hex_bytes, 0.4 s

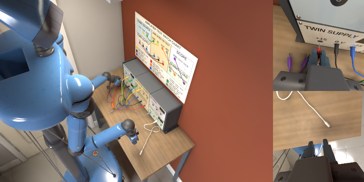R -21 1167 597, 12 99 7, 52 0 -86, 26. L -130 1256 1222, 55 76 34, 52 0 -85, 11. Base. Camera 1318, 0 74 67, 100 0 0

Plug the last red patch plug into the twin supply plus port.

800800800800800800B9D8777FE870800800800FFF800800800
